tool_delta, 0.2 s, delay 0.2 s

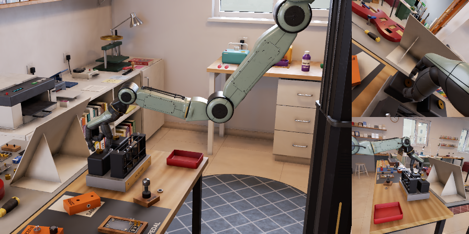R -297 690 1635, 0 100 0, -95 0 31, 22, tips 19 28 149, 20 85 150, 8 53 88, -14 48 80. Base. Camera 839, 0 32 95, 100 0 0

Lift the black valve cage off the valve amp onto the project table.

R486483455500500500499t500500500i500500500m500499501r500500500 B500500500
